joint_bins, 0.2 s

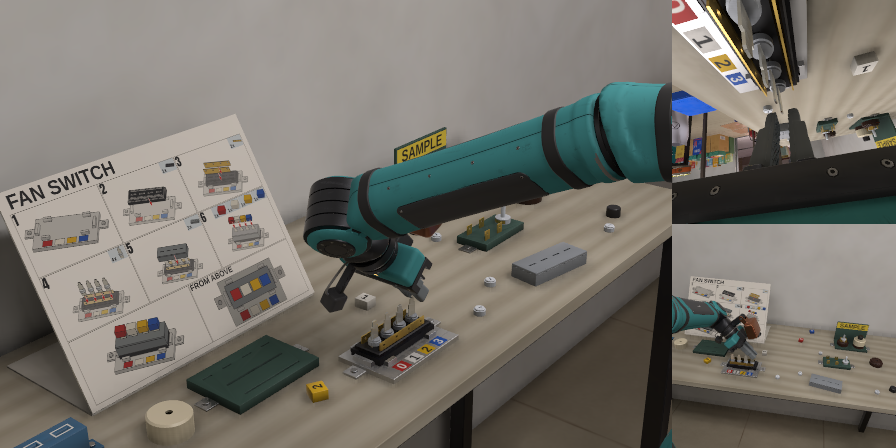R joints 1 -12 128 -45 76 113, 473 -159 72, -10 -68 -73, 99 -14 0, 12. Camera -122 951 715, 50 -77 -39, -84 -54 -3

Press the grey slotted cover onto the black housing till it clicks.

146 126 128 125 120 117 27
